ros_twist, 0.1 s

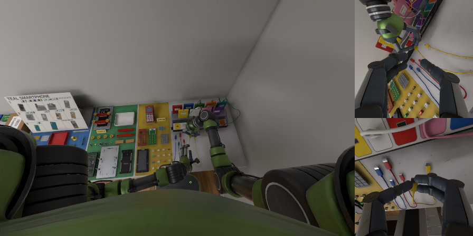R 436 -75 62, -16 5 -99, -2 -100 -5, 4, tips 0 -11 129, 12 9 129, -12 12 131. L 305 -54 153, 84 -16 -51, -52 -50 -70, 26, tips 0 22 146, 12 -21 147, -12 -21 147. Base. Head 3 62. Camera 96 3 953, 47 2 -88, 5 -100 0

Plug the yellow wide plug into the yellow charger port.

right_twist: {linear: {x: -0.096, y: 0.011, z: 0.068}, angular: {x: 0.14, y: 0.64, z: -0.13}}
right_gripper: {position: 0.000}
right_thumb: {thumb_x: 0.000, thumb_y: 0.000, thumb_z: 0.000}
right_index: {index_x: 0.000, index_y: 0.000, index_z: 0.000}
right_middle: {middle_x: 0.000, middle_y: 0.000, middle_z: 0.000}
left_twist: {linear: {x: 0.000, y: 0.000, z: 0.000}, angular: {x: 0.00, y: 0.00, z: 0.00}}
left_gripper: {position: 0.026}
left_thumb: {thumb_x: 0.000, thumb_y: 0.000, thumb_z: 0.000}
left_index: {index_x: 0.000, index_y: 0.000, index_z: 0.000}
left_middle: {middle_x: 0.000, middle_y: 0.000, middle_z: 0.000}
cmd_vel: {linear: {x: 0.000, y: 0.000}, angular: {z: 0.00}}
head: {pan: 0.00, tilt: 0.00}
